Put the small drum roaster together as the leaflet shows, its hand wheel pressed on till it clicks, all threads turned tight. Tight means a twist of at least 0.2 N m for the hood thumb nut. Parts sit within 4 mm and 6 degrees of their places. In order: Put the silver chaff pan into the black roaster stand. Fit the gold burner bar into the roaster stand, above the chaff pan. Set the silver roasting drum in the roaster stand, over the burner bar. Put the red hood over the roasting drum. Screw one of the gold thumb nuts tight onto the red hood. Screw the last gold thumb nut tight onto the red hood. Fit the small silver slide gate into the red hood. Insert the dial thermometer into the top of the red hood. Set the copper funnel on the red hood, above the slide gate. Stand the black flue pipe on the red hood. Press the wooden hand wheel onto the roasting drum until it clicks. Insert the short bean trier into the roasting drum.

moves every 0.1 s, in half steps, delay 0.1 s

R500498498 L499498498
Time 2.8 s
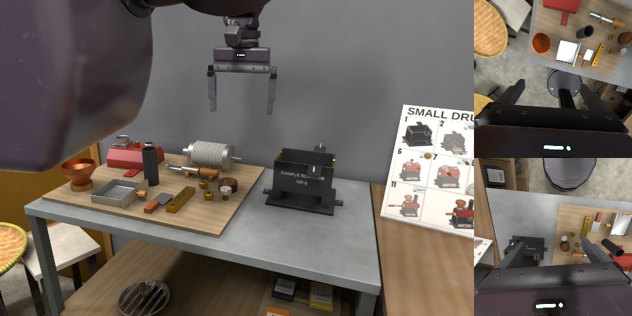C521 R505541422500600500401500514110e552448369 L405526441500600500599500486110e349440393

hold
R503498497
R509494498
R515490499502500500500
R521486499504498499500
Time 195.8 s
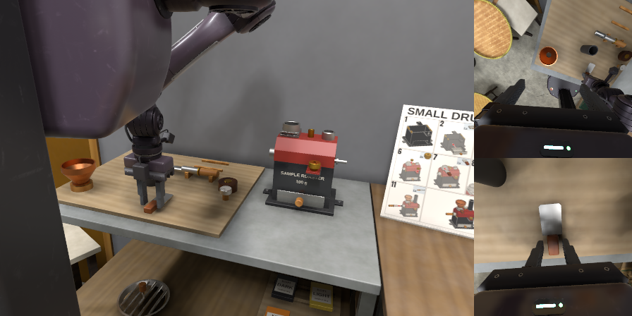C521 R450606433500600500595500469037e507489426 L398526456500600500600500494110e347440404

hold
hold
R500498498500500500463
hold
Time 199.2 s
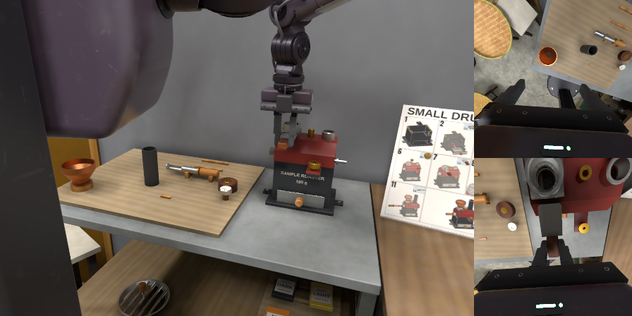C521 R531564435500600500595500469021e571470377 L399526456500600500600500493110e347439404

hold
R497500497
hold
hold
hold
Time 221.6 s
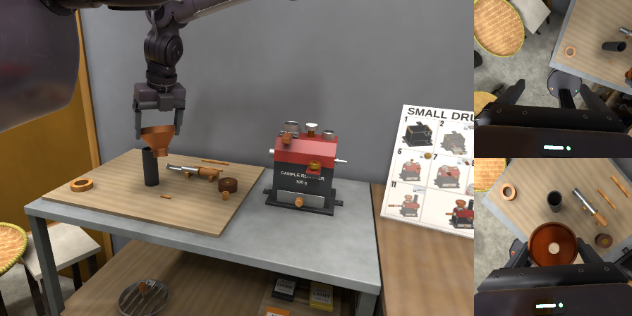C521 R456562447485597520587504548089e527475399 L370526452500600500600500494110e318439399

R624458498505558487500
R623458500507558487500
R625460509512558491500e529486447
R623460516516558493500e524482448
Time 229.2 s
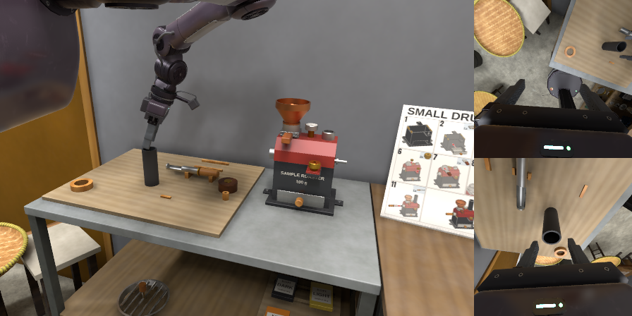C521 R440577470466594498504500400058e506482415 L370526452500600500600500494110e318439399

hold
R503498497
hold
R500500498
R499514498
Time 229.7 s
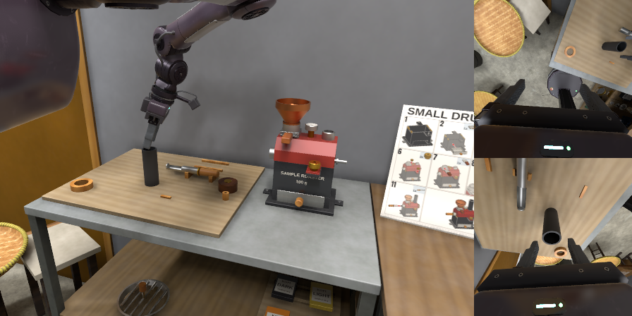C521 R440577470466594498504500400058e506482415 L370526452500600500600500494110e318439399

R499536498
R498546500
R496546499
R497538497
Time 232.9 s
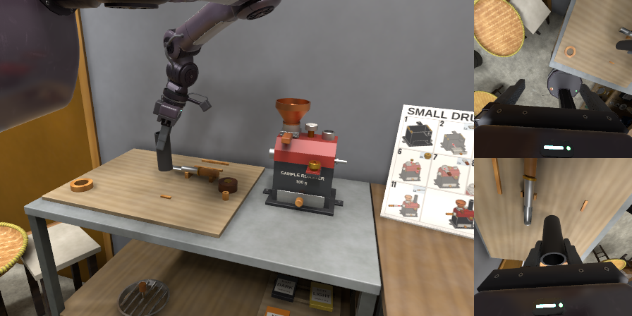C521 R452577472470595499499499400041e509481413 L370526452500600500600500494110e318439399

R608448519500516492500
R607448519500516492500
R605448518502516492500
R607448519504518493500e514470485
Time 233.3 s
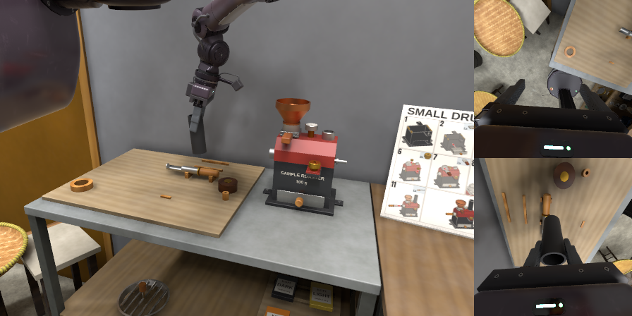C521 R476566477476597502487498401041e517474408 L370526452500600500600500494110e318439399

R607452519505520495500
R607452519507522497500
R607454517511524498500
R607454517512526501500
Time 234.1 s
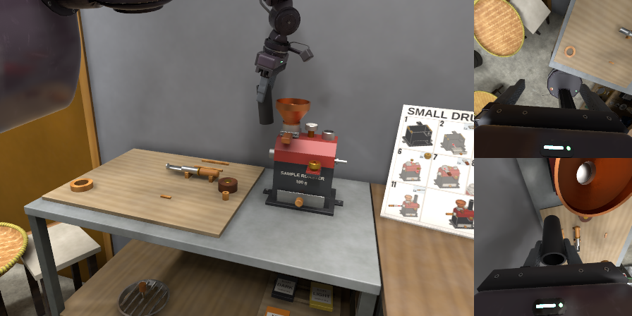C521 R524545485482596521453510413041e529468396 L370526452500600500600500494110e318439399

R606460475508530500500e518490473
R600464460506532501500e526494461
R583474433503532507500e532498450
R566482411497532512500
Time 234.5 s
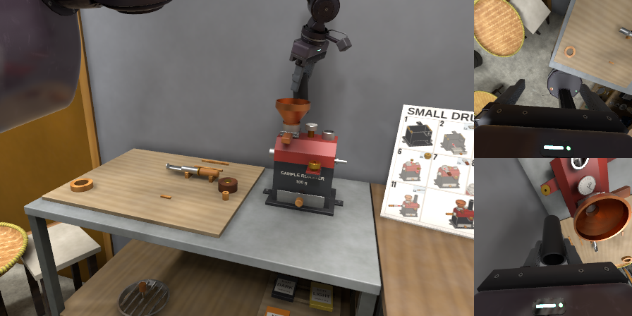C521 R549537481487594531434515427041e535466387 L370526452500600500600500494110e318439399

R546492400494528515500
R527504400492524515500
R514520423493518513500
R505530450494510509500
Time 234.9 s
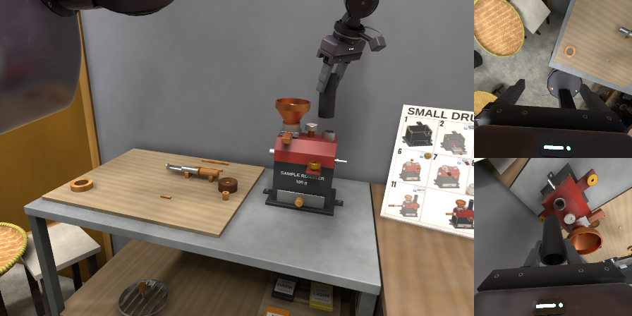C521 R561536460484594531418505443041e544470370 L370526451500600500600500494110e318439399

R499522477497504503500
hold
hold
R497496495
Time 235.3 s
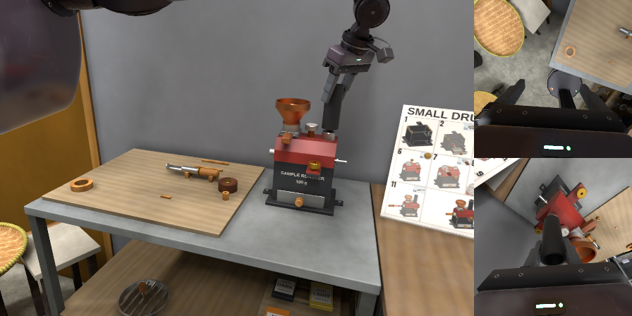C521 R562540454482594529415500447041e545473365 L370526452500600500600500494110e318440399

hold
R497500495
R497504497500500502500
R497506497
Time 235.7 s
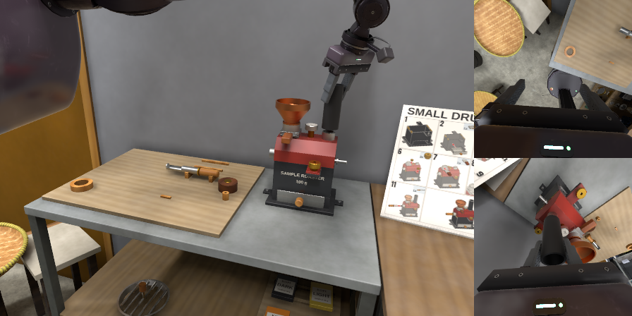C521 R562541454482594529415500447041e545473365 L370526452500600500600500494110e318439399

R497506497
R497506497
R497506497
R497506497
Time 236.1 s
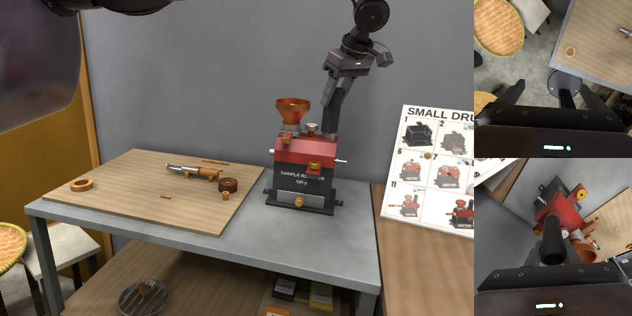C521 R561543454481594529415499447041e545473365 L370526452500600500600500494110e318439399

R497506497
R497506497
R499506498
R499506498
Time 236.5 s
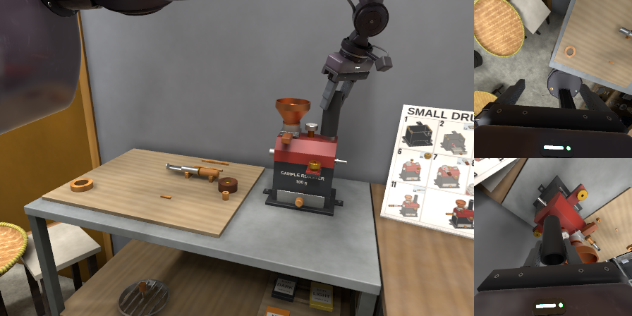C521 R561545454481594529415499447041e546474365 L370526452500600500600500494110e318439399

R497506497
R497508497
R497506497
R497502497
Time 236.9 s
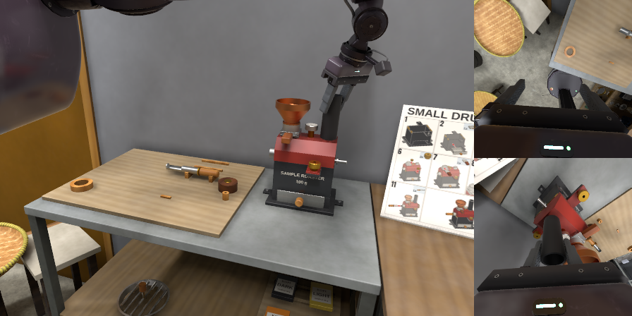C521 R561547454481594529415499447041e546475365 L370526452500600500600500494110e318439399

hold
hold
R499498498500500500513
hold
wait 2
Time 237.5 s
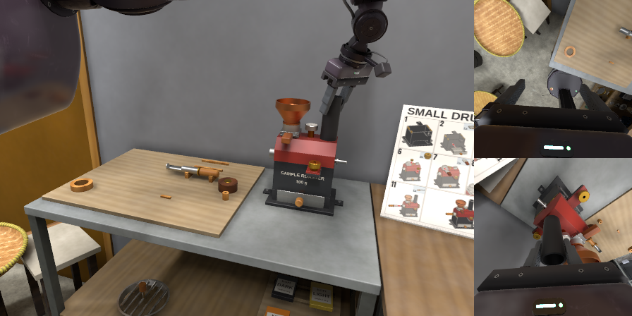C521 R561548454481594529415499447041e546475365 L370526452500600500600500494110e318439399

hold
R497498497
R497482497
R497452497
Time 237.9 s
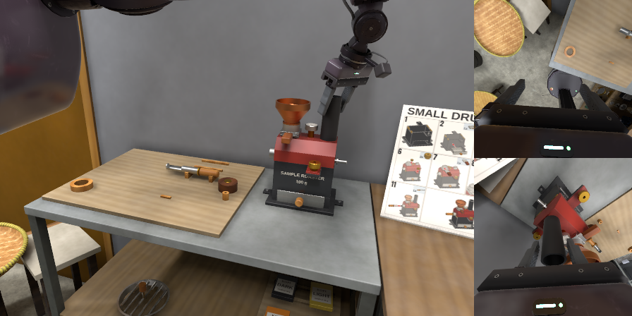C521 R561548454481594529415499447054e546475365 L370526452500600500600500494110e318439399

R490430498501496496500
R478426499504490493500
R452444501509480486516
R421474502516466477500
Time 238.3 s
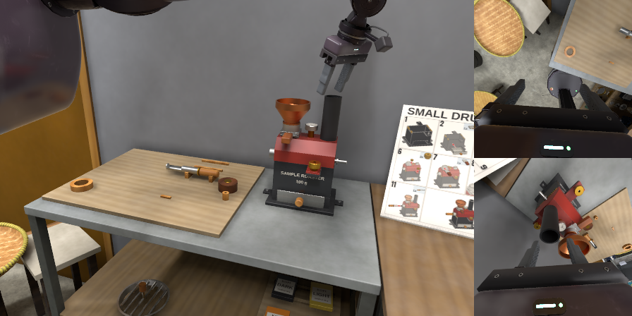C521 R558534454484594530418504442054e546472364 L370526452500600500600500494110e318439399

R403492504519456470500
R398496505520452466500
R396496507519452463500
R396498507517452463500e498492500
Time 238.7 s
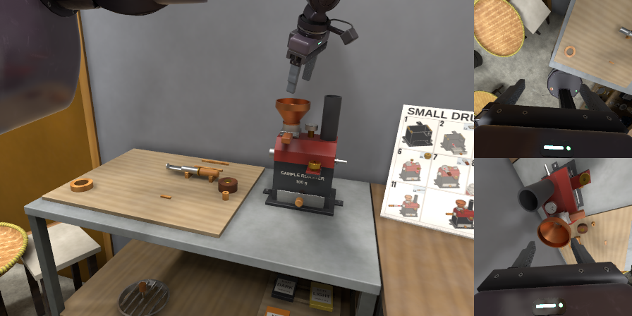C521 R535532456496591541451534420070e548477355 L370526451500600500600500494110e318439399

R398502507515454462500
R404506506511454460500
R421532502508456459500
R447566500504458456500
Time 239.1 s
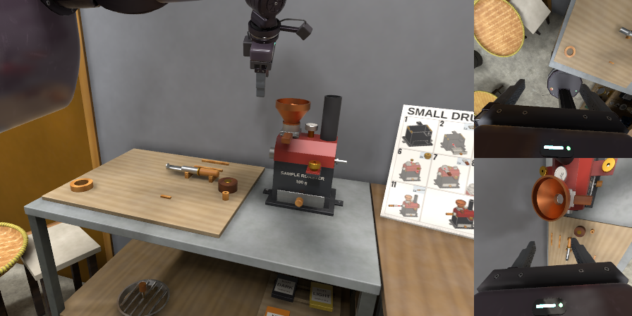C521 R516533458506587549490550414070e547474357 L370526452500600500600500494110e318439399

R465588500501460453500
R471596501499460452500
R471596501499460452500
R469594501499460452500e477524571
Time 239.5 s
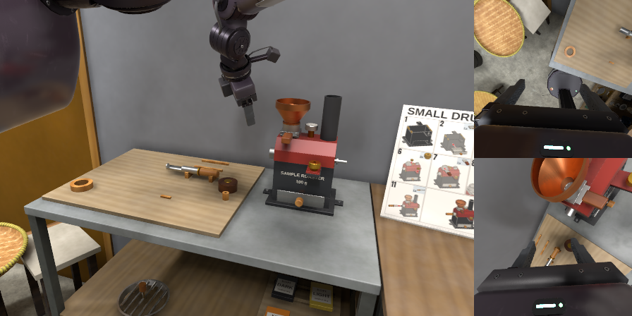C521 R508553458521582554534545418070e545473368 L370526452500600500600500494110e318439399

R469594501501462451500e472544567
R469594501501462451500e470550569
R469592501501460453500e468550558
R469590503500462455500e464550557
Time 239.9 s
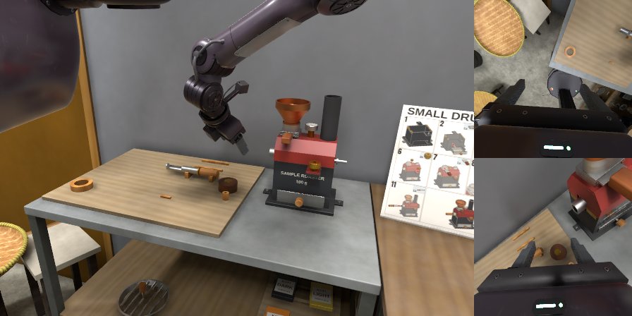C521 R501575459532572562571525434070e539481384 L370526452500600500600500494110e318439399

R475578502499468459500e460542556
R479560501499474467500e461526553
R487538501501482480500e467514535
R496514501e488504516
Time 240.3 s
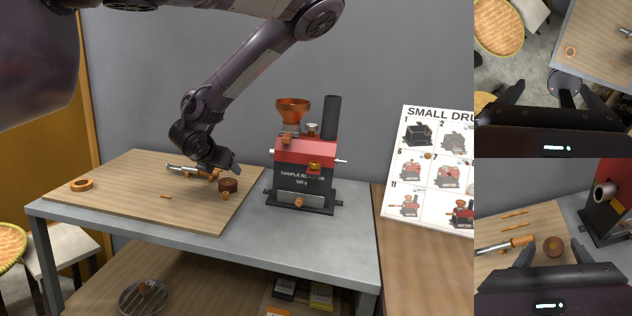C521 R496592460537562570588500453070e529490397 L370526452500600500600500494110e318439399

hold
R500498498
hold
R501510502
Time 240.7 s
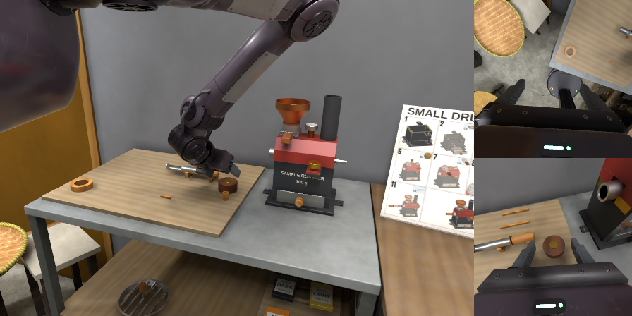C521 R495592460536561570589500454070e529490397 L370526452500600500600500494110e318439399

R504528509
R507540512e485522513
R507542514e489534504
R506538510e489534502
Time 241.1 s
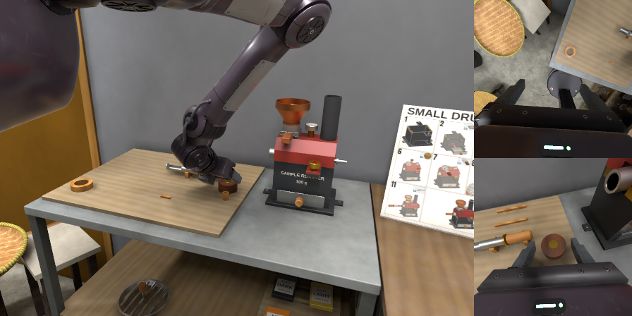C521 R497599462537562570589500454070e526493399 L370526452500600500600500494110e318439399

R505530505e491524502
R503518503e493516503
hold
R500500500
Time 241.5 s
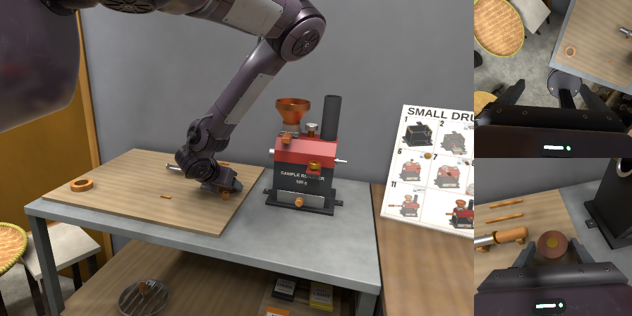C521 R498605464536561570589500454070e525498399 L370526452500600500600500494110e318439399

hold
R499498498500500500460
R499498498500500500460
R500498498500500500460
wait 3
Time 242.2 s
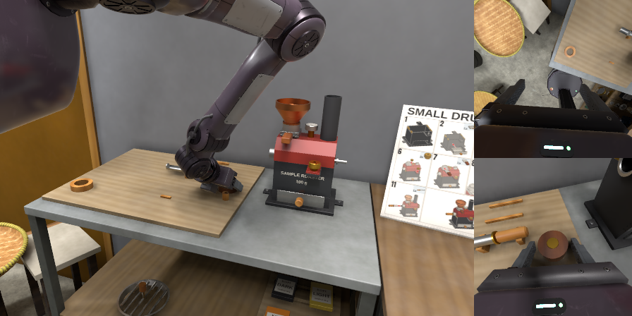C521 R498605464536562570589500454070e525499399 L370526452500600500600500494110e318439399

hold
R500498498500500500460
R500498498500500500490
R499498498500500500490
R499498498500500500490
hold
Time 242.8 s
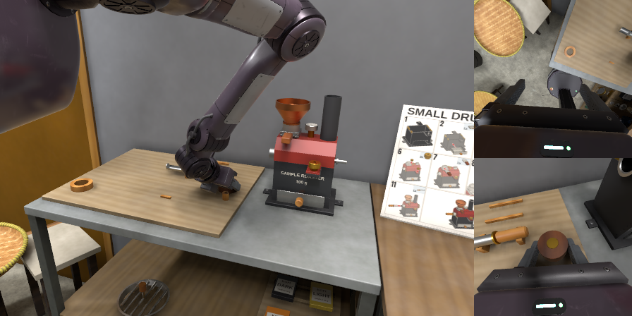C521 R498605464536562570589500454055e525498399 L370526452500600500600500494110e318439399

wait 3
R493468494496500499500
R482440488490502500500
R477444476483508504500e527510465
R478462464476512507500e509528478
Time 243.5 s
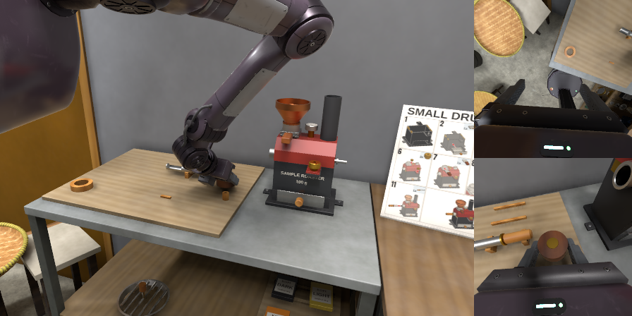C521 R496599463537564567588498453055e529497396 L370526452500600500600500494110e318439399

R476468462473514508500e494540490
R483470457470518514500e491536496
R504476439467528527500e508510485
R524482423467536537500
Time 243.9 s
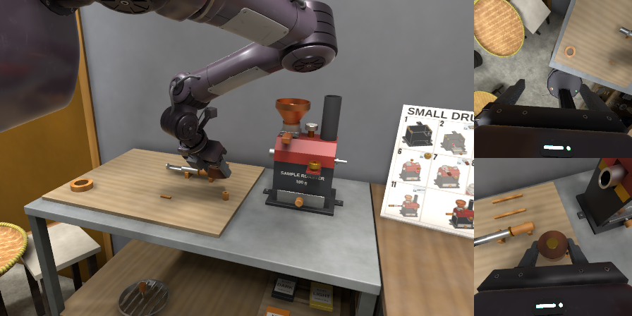C521 R491591455537579549584495445055e530504391 L370526452500600500600500494110e318439399

R539488421467538544500
R550492419469540546500
R562492420467542544500
R569492424467542544500
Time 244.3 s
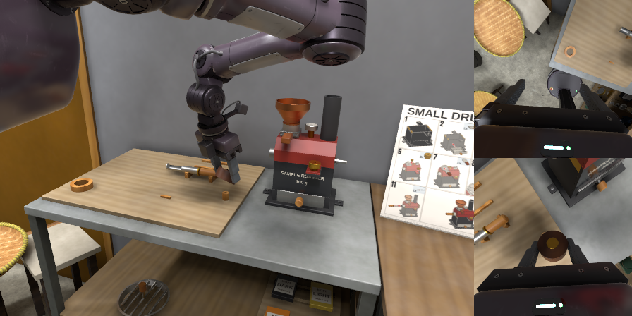C521 R499588439519596519565503424055e539498378 L370526452500600500600500494110e318439399

R581490426468542540500
R591488427468538534500
R598486432469532528500
R596486442474528523500
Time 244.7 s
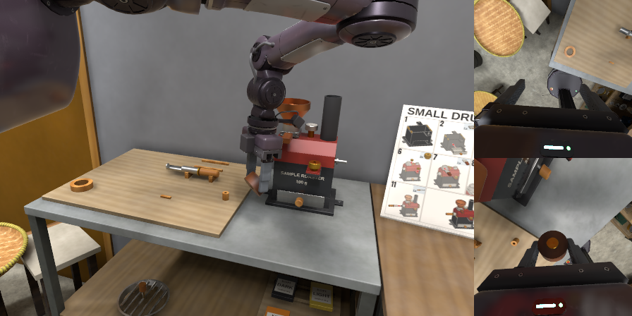C521 R517586422491599493538497408055e546491362 L370526452500600500600500494110e318439399

R578488457482520516500
R561492469488514509500
R553494475488512507500e498496516
R562492480490514508500e497484524
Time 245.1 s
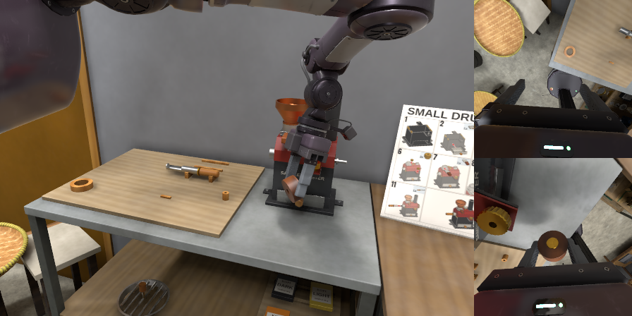C521 R536583412475595481523487404055e547489358 L370526452500600500600500494110e318439399

R589490490497520512500e494486534
R605492506507528514500e490490545
R609494536524532512500e489492549
R603494567539534509500e484510550
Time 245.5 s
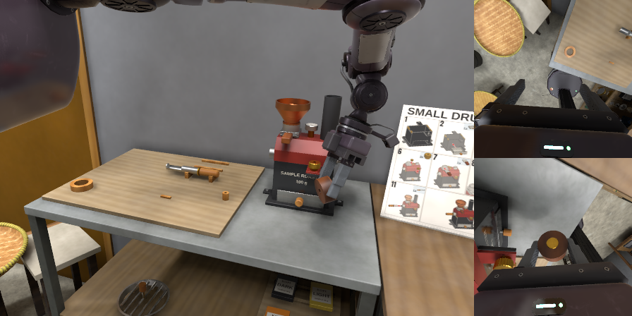C521 R558582412461591487506489401055e545486367 L370526452500600500600500494110e318439399

R586494590551532512500e482528549
R569496602557528511500
R554494605559524512500
R537496595553518510500
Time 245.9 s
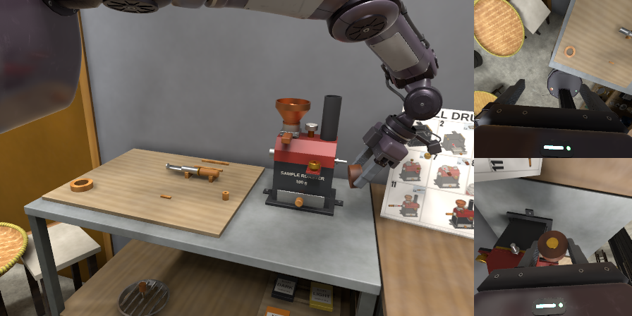C521 R575581430455586526485521403055e542491374 L370526452500600500600500494110e318439399

R520498574543512510500
R503498550529508507500
R497500522514506503500
hold
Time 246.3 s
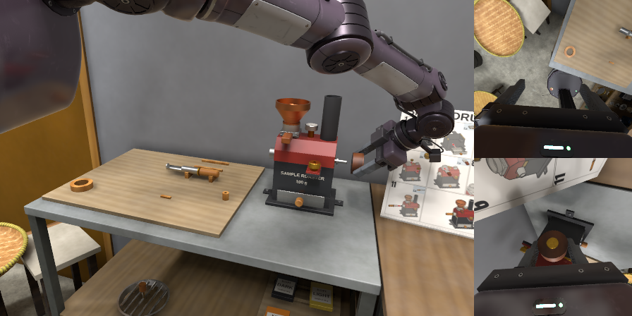C521 R580580448453569555475549417055e538502379 L370526452500600500600500494110e318439399

hold
hold
hold
R495496497
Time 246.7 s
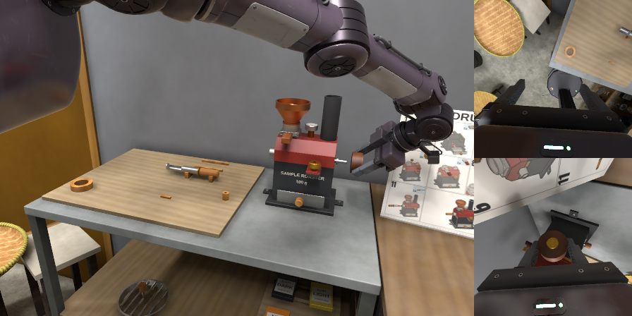C521 R581581448454568557473550418055e538503379 L370526452500600500600500494110e318439399

R491496496
R490496498
hold
R493496496
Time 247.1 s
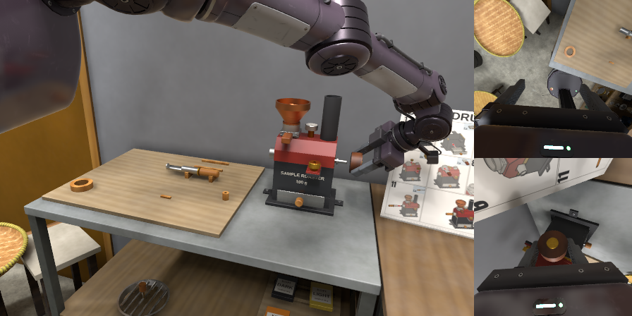C521 R580581448454568557473550418055e538502378 L370526452500600500600500494110e318439399

hold
hold
R495496497
R491496496
R488496497
